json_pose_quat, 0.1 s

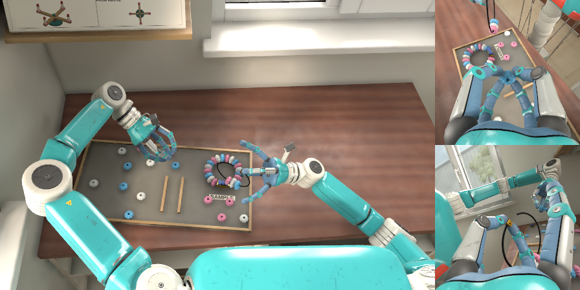R 389 74 199, -18 92 35, 39 40 -83, 6, tips 0 -9 123, 75 0 122, 0 10 123, -75 0 122. L 460 278 178, -38 -68 -63, -84 -4 54, 22, tips 0 18 123, 18 0 122, 0 -17 123, -17 0 123. Base. Camera -138 196 1080, 57 -5 -82, -3 -100 4
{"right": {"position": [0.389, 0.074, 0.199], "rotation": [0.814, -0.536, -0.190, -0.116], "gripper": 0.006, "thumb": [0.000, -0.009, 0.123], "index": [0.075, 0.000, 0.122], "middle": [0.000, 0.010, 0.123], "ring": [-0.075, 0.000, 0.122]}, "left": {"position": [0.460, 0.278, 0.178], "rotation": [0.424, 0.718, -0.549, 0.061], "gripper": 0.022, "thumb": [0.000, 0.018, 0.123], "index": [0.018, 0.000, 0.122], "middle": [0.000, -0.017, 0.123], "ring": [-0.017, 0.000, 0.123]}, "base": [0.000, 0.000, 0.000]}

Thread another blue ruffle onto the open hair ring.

{"right": {"gripper": 0.000, "thumb": [0.000, -0.003, 0.119], "middle": [0.000, 0.001, 0.118]}, "left": {"position": [0.449, 0.221, 0.212], "rotation": [0.523, 0.668, -0.525, 0.074], "gripper": 0.007, "thumb": [0.000, 0.013, 0.121], "index": [0.013, 0.000, 0.120], "middle": [0.000, -0.010, 0.120], "ring": [-0.012, 0.000, 0.121]}}
